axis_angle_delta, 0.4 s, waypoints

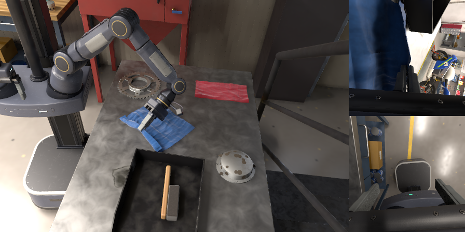R 373 59 245, 0 0 -100, 0 -100 0, 110. L 350 515 53, 57 -63 -53, 36 -40 85, 2. Camera 1137 570 903, -71 7 -70, 5 100 4

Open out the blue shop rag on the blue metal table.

right position: 0.0 0.0 0.0
left position: -0.3 0.3 0.2; rotation: -0.70 -0.72 0.00 2.3; gripper: 0.0
